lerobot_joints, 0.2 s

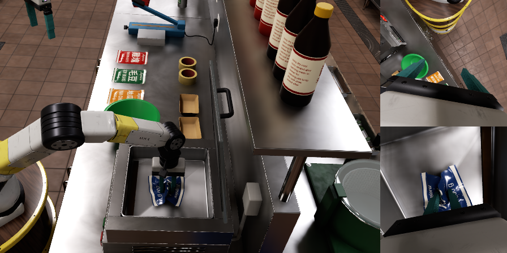R joints 58 34 33 91 -31 59 -60, 528 -500 130, 0 0 -100, -71 70 0, 27. L joints -12 7 -2 73 -9 102 9, 495 154 503, 0 0 -100, 0 100 0, 110. Camera -106 -1097 1224, 57 47 -67, 69 -72 8
{"right_j1.pos": 58.4, "right_j2.pos": 34.1, "right_j3.pos": 33.1, "right_j4.pos": 90.7, "right_j5.pos": -30.6, "right_j6.pos": 58.6, "right_j7.pos": -59.9, "right_grip.pos": 25, "left_j1.pos": -12.2, "left_j2.pos": 6.6, "left_j3.pos": -1.6, "left_j4.pos": 73.5, "left_j5.pos": -9.1, "left_j6.pos": 101.5, "left_j7.pos": 8.9, "left_grip.pos": 100}

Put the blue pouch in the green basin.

{"right_j1.pos": 58.4, "right_j2.pos": 34.4, "right_j3.pos": 32.9, "right_j4.pos": 91.0, "right_j5.pos": -30.8, "right_j6.pos": 58.1, "right_j7.pos": -59.9, "right_grip.pos": 15, "left_j1.pos": -12.2, "left_j2.pos": 6.6, "left_j3.pos": -1.6, "left_j4.pos": 73.4, "left_j5.pos": -9.1, "left_j6.pos": 101.5, "left_j7.pos": 8.9, "left_grip.pos": 100}
